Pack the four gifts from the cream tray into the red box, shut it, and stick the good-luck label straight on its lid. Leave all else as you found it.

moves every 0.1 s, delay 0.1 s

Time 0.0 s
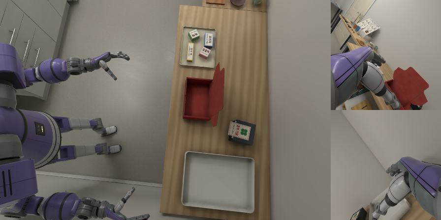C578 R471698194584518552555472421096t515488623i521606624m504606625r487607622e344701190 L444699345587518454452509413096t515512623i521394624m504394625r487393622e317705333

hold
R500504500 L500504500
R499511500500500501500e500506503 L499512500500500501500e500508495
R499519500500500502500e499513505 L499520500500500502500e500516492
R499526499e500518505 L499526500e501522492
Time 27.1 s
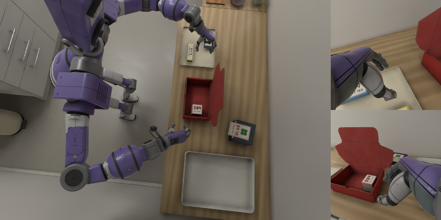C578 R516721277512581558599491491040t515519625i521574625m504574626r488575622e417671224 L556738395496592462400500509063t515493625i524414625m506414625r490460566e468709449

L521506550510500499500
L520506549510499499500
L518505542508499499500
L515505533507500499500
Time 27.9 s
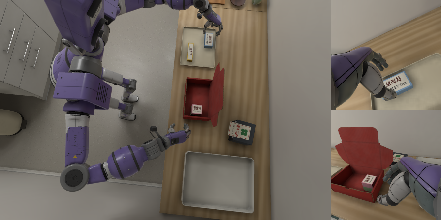C578 R516721277512581558599491491040t515519625i521574625m504574626r488575622e417671224 L567742423498598479400500509063t515493625i524414625m506414625r490460566e471703450

L500502499
L500509498
L500518498
L499524498e498506498
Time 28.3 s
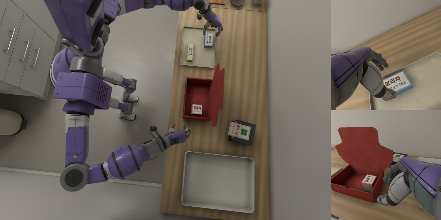C578 R516721277512581558599491491040t515519625i521574625m504574626r488575622e417671224 L567744423498598479400500508063t515493625i524414625m506414625r490460566e471703450

L499525498
L499524499
L500520499
L500512499
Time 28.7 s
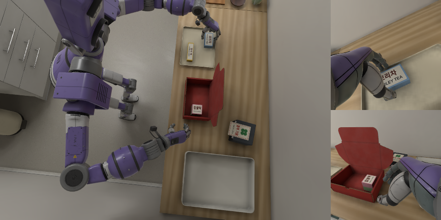C578 R516721277512581558599491491040t515519625i521574625m504574626r488575622e417671224 L567755422498598479400500508063t515493625i524414625m506414625r490460566e471706448

hold
hold
Lt500498500i500503500m500503500
Lt500492500i500509500m500508500
Lt500494500i500507500m500507500
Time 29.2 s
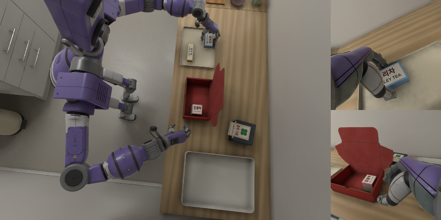C578 R516721277512581558599491491040t515519625i521574625m504574626r488575622e417671224 L567756422498598479400500508062t515492625i524415625m506415625r490460566e471708447

Lt500495500i499502500m500502500
Lt500491499i499504500m500504499r500500497
Lt500488499i499505500m500505499
L500498500t500490499r500500497
